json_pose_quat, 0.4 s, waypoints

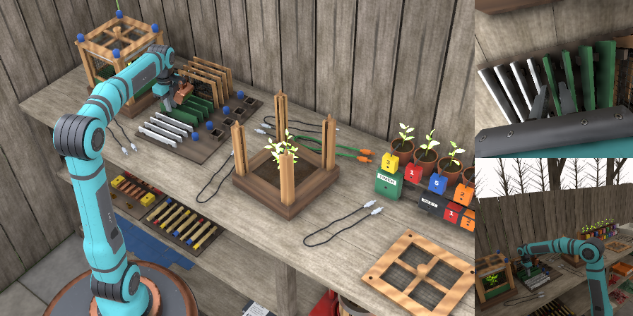R 627 237 911, 0 0 -100, 100 10 0, 17. Base. Camera -479 -1197 2298, 51 52 -69, 65 -76 -9
{"arm": {"position": [0.627, 0.237, 0.911], "rotation": [0.002, 0.672, 0.741, 0.001], "gripper": 0.017}, "base": [0.000, 0.000, 0.000]}

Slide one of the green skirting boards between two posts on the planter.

{"arm": {"position": [0.627, 0.237, 0.920], "rotation": [-0.001, 0.672, 0.741, -0.002], "gripper": 0.000}}
